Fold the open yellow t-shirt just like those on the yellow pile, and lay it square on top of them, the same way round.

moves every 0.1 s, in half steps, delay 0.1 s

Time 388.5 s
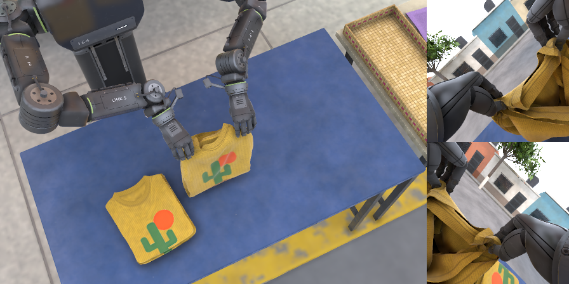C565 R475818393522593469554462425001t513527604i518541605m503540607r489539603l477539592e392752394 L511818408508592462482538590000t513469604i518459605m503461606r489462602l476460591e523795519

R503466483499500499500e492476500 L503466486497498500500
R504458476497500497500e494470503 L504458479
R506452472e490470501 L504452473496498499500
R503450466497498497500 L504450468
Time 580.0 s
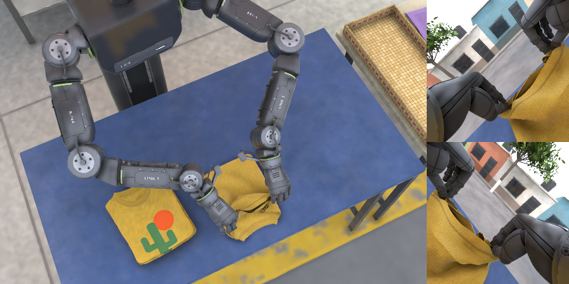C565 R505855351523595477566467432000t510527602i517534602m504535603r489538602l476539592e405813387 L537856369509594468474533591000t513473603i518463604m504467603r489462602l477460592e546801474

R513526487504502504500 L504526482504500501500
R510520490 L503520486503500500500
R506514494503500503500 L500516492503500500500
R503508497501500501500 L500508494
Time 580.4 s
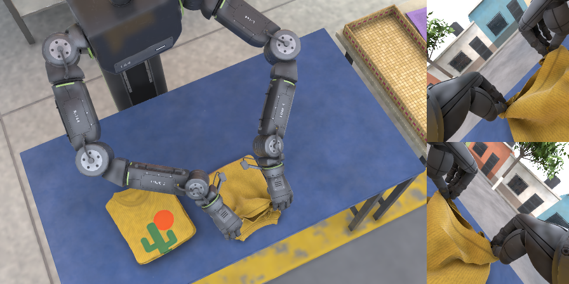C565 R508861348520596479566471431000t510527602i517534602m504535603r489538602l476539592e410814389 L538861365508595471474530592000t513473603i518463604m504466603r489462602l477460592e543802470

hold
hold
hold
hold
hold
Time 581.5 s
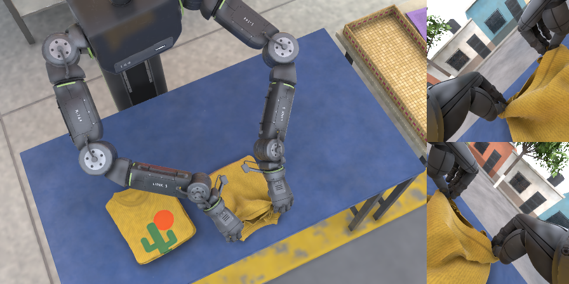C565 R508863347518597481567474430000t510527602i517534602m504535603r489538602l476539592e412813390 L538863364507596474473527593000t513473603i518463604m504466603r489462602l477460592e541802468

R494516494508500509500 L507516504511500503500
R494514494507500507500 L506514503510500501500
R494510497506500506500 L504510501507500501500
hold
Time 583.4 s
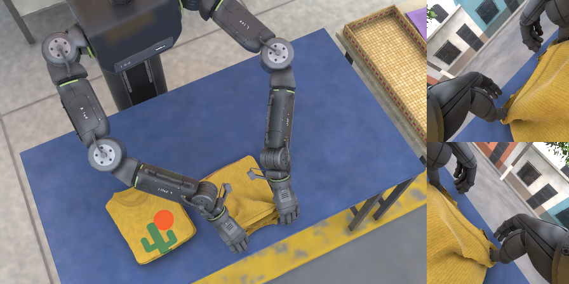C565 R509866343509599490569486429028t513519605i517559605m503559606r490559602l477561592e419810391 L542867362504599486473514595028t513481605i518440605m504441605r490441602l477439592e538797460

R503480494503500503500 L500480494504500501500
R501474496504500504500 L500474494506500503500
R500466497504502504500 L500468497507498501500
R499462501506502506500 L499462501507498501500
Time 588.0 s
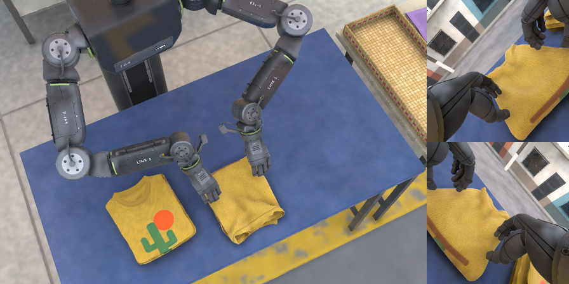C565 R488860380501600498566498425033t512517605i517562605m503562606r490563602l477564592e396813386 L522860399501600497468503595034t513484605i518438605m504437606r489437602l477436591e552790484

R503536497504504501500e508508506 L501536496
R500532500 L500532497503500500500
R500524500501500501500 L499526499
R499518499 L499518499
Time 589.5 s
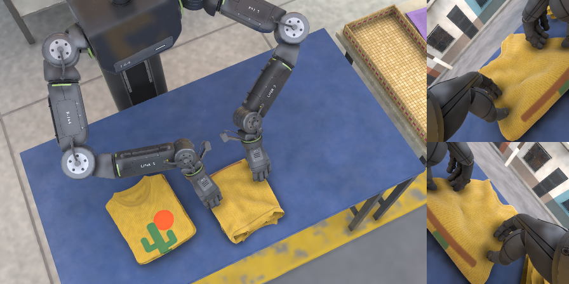C565 R489868379499600500564501423028t513519604i518559605m503559605r490559602l477561592e398815387 L522868398500600500466500594026t513479604i518441605m504441605r489441602l477440591e550795481

Ri500495500r500496500l500495500 Lt500496500i500505500m500505500r500505500l500505500
R499500501t500503500i500495500m500496500r500496500l500495500 Li500505500m500505500r500505500l500505500
Rt500503500i500495500m500495500r500496500l500494500 Lt500496500i500505500m500505500r500506500l500504500
Rt500504500i500495500m500495500r500496500l500494500 Lt500496500i500505500m500506500r500506500l500504500
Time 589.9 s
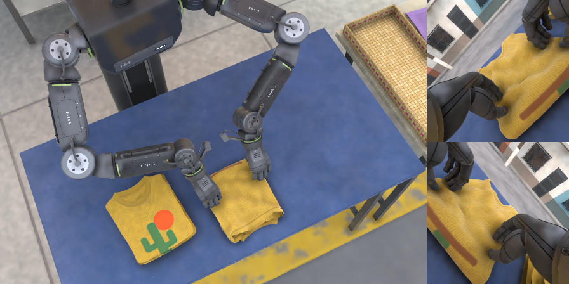C565 R489868379499600500564501423020t513522604i518554606m503554605r490555602l477556592e398815387 L522868398500600500466500594017t513476604i518446605m504446606r489447602l477446591e550795481

Rt500504500i500494500m500495500r500496500l500494500 Lt500496500i500505500m500506500r500506500l500504500
R499500501t500504500i500494500m500495500r500496500l500494500 Lt499495500i500506500m500506500r500506500l500504500
Rt500504500i499493499m500495500r500496500l500494500 Lt499495500i500506500m500506500r500506500l500504500
Rt500504500i499493499m500495500r500496500l500493500 Lt500495500i500506500m500506499r500506500l500504500
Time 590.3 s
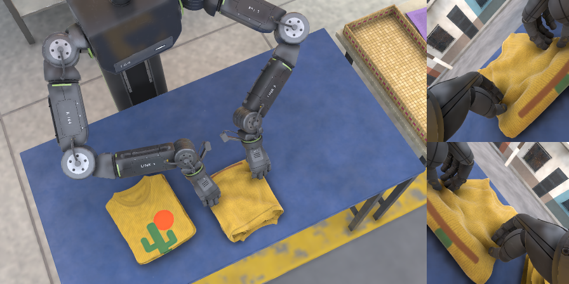C565 R489868379499600500564501423011t513526604i518549606m503548605r490550602l476548592e398815387 L522868398500600500466500594007t513472605i518452606m504453606r489454603l477451592e550795481

Rt500505500i500493499m500495500r500496500l501494499 Lt500494500i500507499m500507499r500506500l500505500
Rt500505500m500494499r500496500l501494499 Lt500494500i500508498m500507499l500505500
Rt500505500i500495499m500494500r500495500 Lt500493500l500505500
Rt500506500i500496499m500494500r500495500 Lt500490498m500503498l500505500
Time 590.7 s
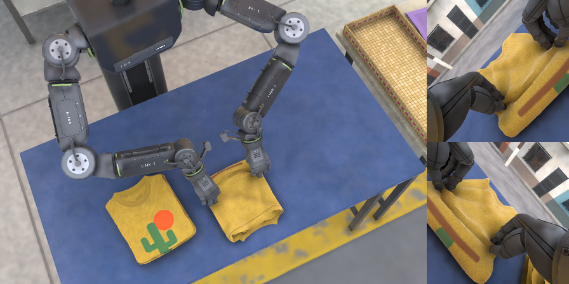C565 R489868379499600500564501423002t513529605i518542605m503544606r490545602l477541592e398815388 L522868398500600500466500594000t512470606i518457606m503458607r489461603l477456592e550795481

Rt500508499m500494499r500495500 Lt503474489i498514494m501508496
Rt500509498m501496498r500495500 Lt505460476i497523488m501513492
Rt502526489i498487494m501490494r500497500 Lt507454468i496527484m502516491
Rt505540478i496479489m502486492
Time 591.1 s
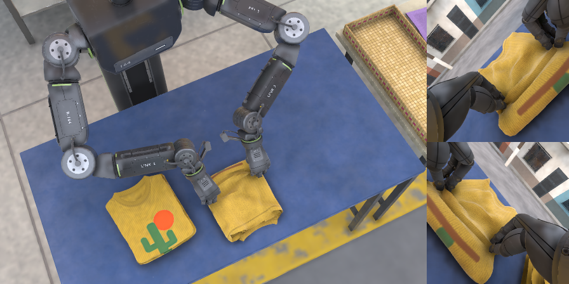C565 R489868379499600500564501424000t513530606i518541605m503542607r490539602l477539591e398815388 L522868398500600500466500594000t513468606i518457606m504460606r489461603l477460592e550795481

Rt507545469i496475485m502484490 Lm501513492
hold
hold
Rt508543470
hold
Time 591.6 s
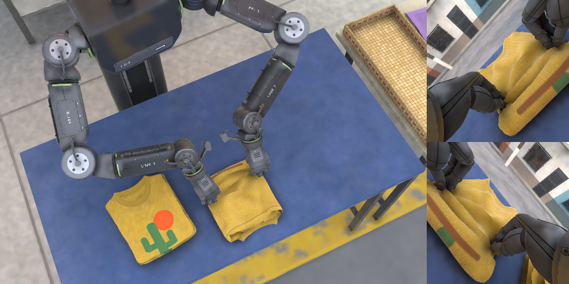C565 R489868379499600500564501424000t512533605i518541605m503541607r490538602l477539591e398815388 L522868398500600500466500594000t513467605i518457606m503462605r489461603l477460592e550795481

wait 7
R499496501 L499496501
R499492501 L499492501
R499486501 L499486501
R497482503 L499482501e503486497
R497480503 L497480503
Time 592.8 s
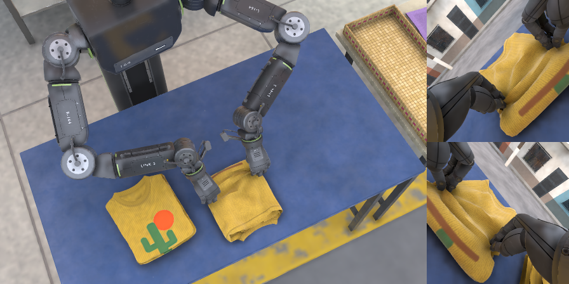C565 R489867380499600500564501424000t512533605i518541605m503541607r490538602l477539591e398815387 L522867398500600500466500594000t513467605i518457606m503462605r489461603l477460592e550794481

R496482504 L496482504
R494484508 L493482510
R491486514 L490486513
R490488518 L489488517
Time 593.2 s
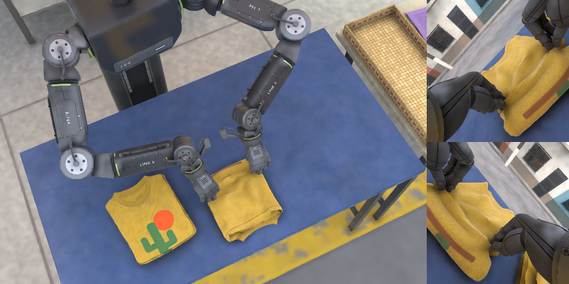C565 R488864380499600500564501423000t512533605i518541605m503541607r490538602l477539591e398814387 L522864399500600500466500594000t513467605i518457606m503462605r489461603l477460592e551792481

R489492520 L486492517
R490496518 L490496515
R491498514 L490498513
hold
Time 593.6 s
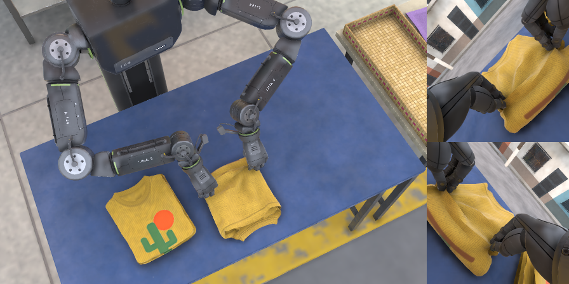C565 R487863383499600500564501423000t512533605i518541605m503541607r490538602l477539591e397815387 L520863402500600500466500594000t513467605i518457606m503462605r489461603l477460592e551792483

L496498504
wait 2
R496500504t508542471 L496500504
R494502506t506534479i497482490m501491493r499504501l498504501 L496502507t504464478i497521489m501506495r500496500l499496501
R493502507t502511495i499503500m500506498r499514501l498514502 L494502508t501489494i499502498m500491500r499484502l497487502
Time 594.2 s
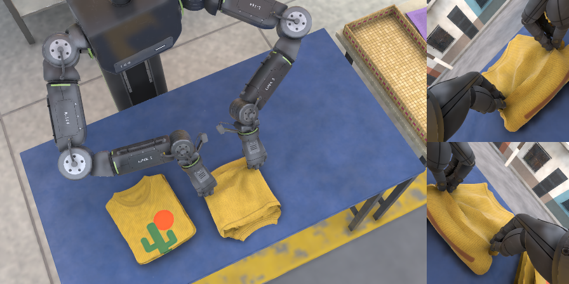C565 R486863384499600500564501424000t512533605i518541605m503541607r490538602l477539591e396815387 L519863402500600500466500594000t513467605i518457606m503462605r489461603l477460592e552792484

R493502507t501487500i500517501m500517499r498524502l498521501 L496502510t499512499i499485500m500479501r498479500l499479501
R493502507t501481501i500519501m501519500r500516500l501519500 L496502510t499519500i499482499m500481501r500484500l501480499
R494504508t501478501i499520499m501516500r501508499 L496504510t500523500i499481498m501483499r501493498
R494504508t500489500i499510499r501505498l501506499 L496504507t500512500i500491499m501491499r501494499
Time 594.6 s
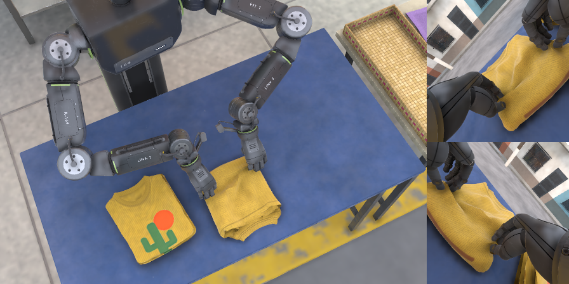C565 R486863385499600500564501423016t513526604i518554606m503555605r488558604l475558593e396815387 L519863404500600500466500594015t513473604i518446606m503445606r488443603l475442593e552793484

R494504508t500497500i500503499m500503500r501504499l501503499 L496504507t500503500i500498500m501496500
R493502507t500501500 L497502508
R493500507 L496500510
R496490504i500499500e500486492 L497488506
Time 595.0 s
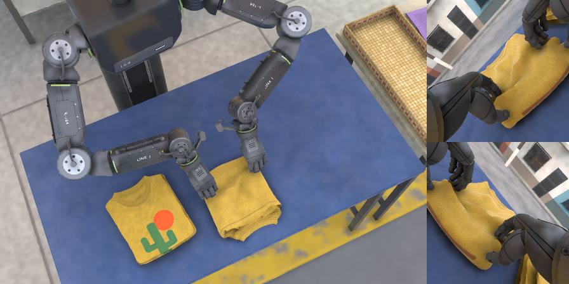C565 R485864386499600500564501424035t513515605i518563605m504563605r490562602l477564592e395816387 L518864405500600500466500594035t513484604i517437605m504437605r489437602l476436592e552793485

R497478503e503474486 L497476503
R500468500e506468483 L499466499
R501462499e506466483 L500464497
R501462499e507466484 L499464496
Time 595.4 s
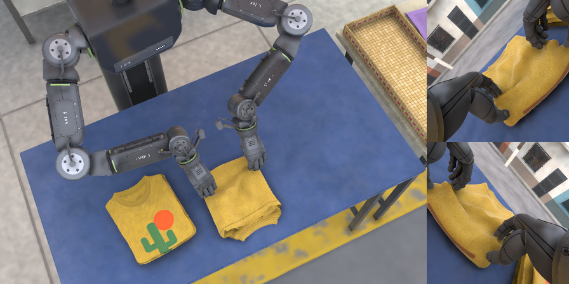C565 R484862387499600500564501423034t513516605i518562605m503563605r490563602l477564592e395813386 L518861405500600500466500594034t513484604i517438605m504437605r489437602l476436592e552792486

R501464499e507466484 L497464497
R500474500 L499474499
hold
hold
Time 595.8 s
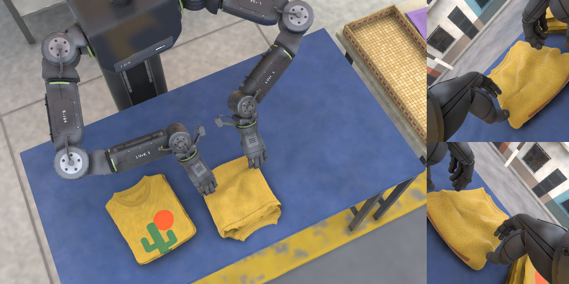C565 R485856386499600500564501423034t513516605i518562605m503563605r490563602l477565592e396807383 L518856405500600500466500594034t513484604i517438605m504437605r489437602l476436592e553789486

hold
hold
R501496496501500499500t500494500i500506500m500505500r500506500l500505500e501490496 L500496494t500506500i500495500m500495500r501495500l501494500
R506492489t500489500i500511500m500511500r500512500l500511500e504482493 L503492489501500501500t500511500i500489500m500489500r501489500l500488500
R511488480504498499500t500484500i500516500m500516500r500516500l500515498e509468489 L507488479500502503500t500516500i500484500m500484500r500484500l500486498
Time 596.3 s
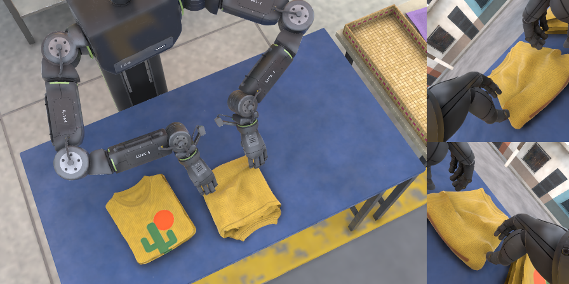C565 R485855386499600501564501424036t513515605i518563605m503564605r490564602l477566592e397807383 L519855405500600500466500594036t512485604i517437605m504437605r489436602l477435592e553789486

R519486473t500486500i500513500m500513500r500513500l500511497e513462487 L510486470500502506500t500514500i500486500m500486500r500486500l500489497
R524484465506496497500l500506498e514464489 L514484461500504506500r500492500
R529482461506496497500 L519482453500504506500
R531482455507496496500 L520482449500504506500
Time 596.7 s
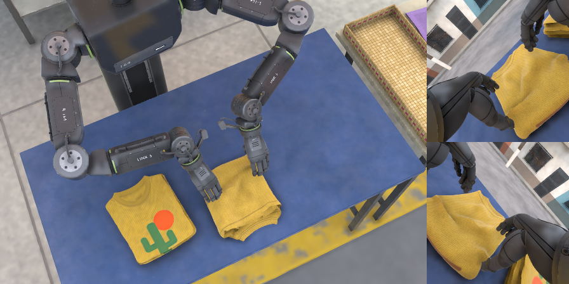C565 R488853382500600503565502424069t512499605i518580605m503580606r490580602l477579590e398801381 L520853400497600500467499594069t512501605i517420605m504420605r490419602l477422590e553787484

R531484455507496496500 L519484448500504508500e490488467
R533486454506496494500 L519488445500504508500e489488466
R533490454506496494500 L519490445500504508500e486488460
R534494455507496496500 L520494446500504508500
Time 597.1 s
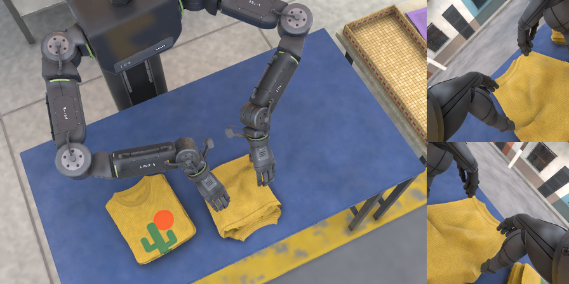C565 R494851374502600507567504426071t512497605i518580605m503580606r490581602l476581589e401799380 L524851391493600501470497595071t512503604i517419605m504419605r490419602l477421590e551785479

R534498455509498497500 L519496445501502507500
R534500455509498497500 L519498445501502507500
R534502455509498497500 L519502445501502507500
R536504456509498497500 L517504446503502509500
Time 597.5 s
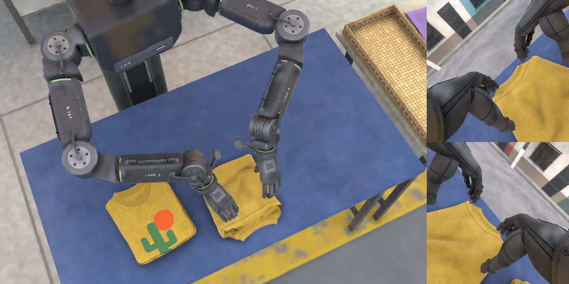C565 R500850366503599512569507428071t512497605i518580605m503580606r490581602l476581589e406798381 L527850381488599503472494596071t512503604i517419605m504419605r490419602l477421590e548784472

R536506456509498497500 L516506445503502509500
R531508461507498499500 L513506451501502507500
R527506468506498497500 L512508458501502507500
R521506476 L509506469
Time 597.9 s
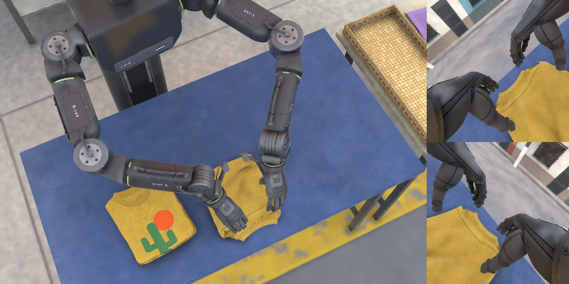C565 R506852359504598518570510429071t512497605i518580605m503580606r490581602l476581589e414798384 L530852372483598505474491596071t512502604i517419605m504419605r490419602l477421590e543787464

R514504483501500499500 L506504477500500503500
R507502490 L502504487
R501500496500500500500
hold
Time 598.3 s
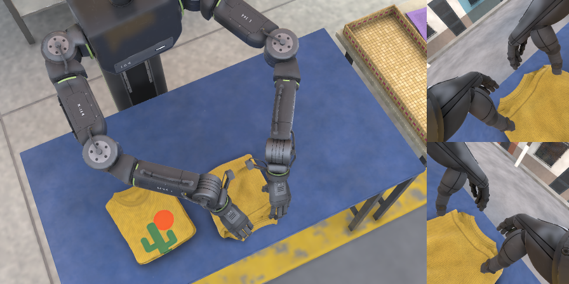C565 R510853355504598520570511430071t512497605i518580605m503580606r490581602l476581589e419798386 L531853367480598506474489596071t512502604i517419605m504419605r490419602l477421590e540789460

hold
hold
R500502503 L497502500
R501508501 L499506499
R503514500 L497514497
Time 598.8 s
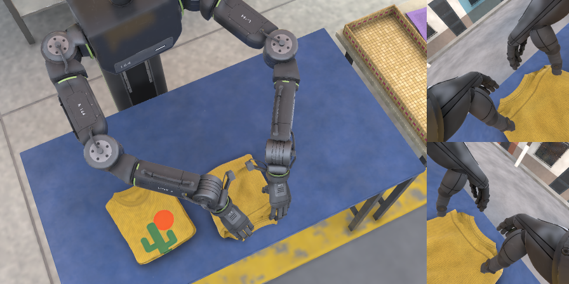C565 R510853355504598520570511430071t512497605i518580605m503580606r490581602l476581589e420798386 L531853366480598505474490596071t512502604i517419605m504419605r490419602l477421590e540789460

R503520500 L497520497
R503528500 L496526496
R504532501 L496532496
R503536503 L497536497
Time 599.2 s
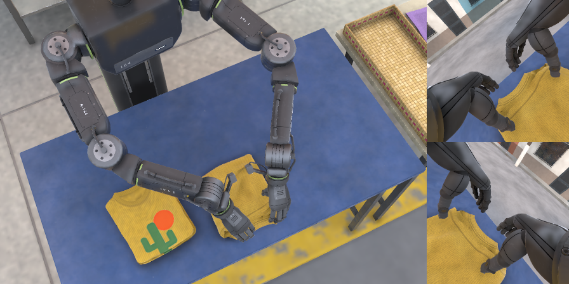C565 R511857354504598520570511430071t512497605i518580605m503580606r490581602l476581589e421800387 L531857365480598505474490596071t512502604i517419605m504419605r490419602l477421590e538791458

R501536501 L499536499
R500538503 L499538501e483518486
R497536503 L497536503
R497534503 L497534503
